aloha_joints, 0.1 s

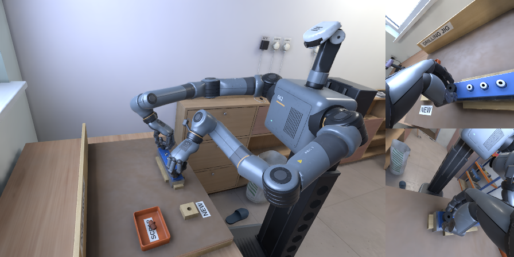R joints 75 32 -64 51 111 -109 -122, 598 -150 104, 0 1 -100, -93 36 1, 25, tips 17 24 123, 25 67 125, 6 65 125, -13 40 67. L joints 58 33 -67 106 31 -107 110, 564 35 104, -1 0 -100, -82 -58 1, 24, tips 17 -26 123, 25 -67 125, 6 -66 125, -13 -40 67. Torso joints 693. Base. Camera 711 678 637, -25 -85 -46, -97 22 12
[1.009, 0.568, -1.177, 1.850, 0.544, -1.864, 1.912, 0.24, 0.017, -0.026, 0.123, 0.025, -0.067, 0.125, 0.006, -0.066, 0.125, -0.013, -0.040, 0.067, 1.309, 0.562, -1.118, 0.889, 1.934, -1.910, -2.131, 0.26, 0.017, 0.024, 0.123, 0.025, 0.067, 0.125, 0.006, 0.065, 0.125, -0.013, 0.040, 0.067, 0.693, 0.000, 0.000, 0.000]

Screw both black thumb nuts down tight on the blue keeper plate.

[1.011, 0.567, -1.178, 1.848, 0.545, -1.866, 1.910, 0.23, 0.017, -0.028, 0.122, 0.025, -0.064, 0.124, 0.006, -0.065, 0.124, -0.013, -0.040, 0.066, 1.310, 0.562, -1.119, 0.891, 1.932, -1.910, -2.127, 0.09, 0.018, 0.033, 0.122, 0.025, 0.065, 0.124, 0.006, 0.063, 0.124, -0.013, 0.040, 0.064, 0.693, 0.000, 0.000, 0.000]
